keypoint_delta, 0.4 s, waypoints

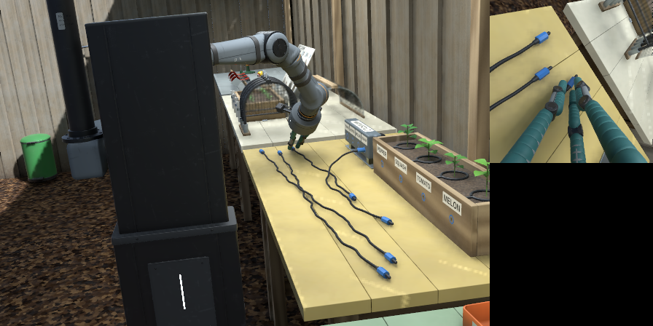R 130 495 1908, -20 68 70, -19 -73 65, 19. Base. Camera 526, -2 28 96, 100 9 0

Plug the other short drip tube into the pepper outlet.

R500511501502500500502499500 B499500500
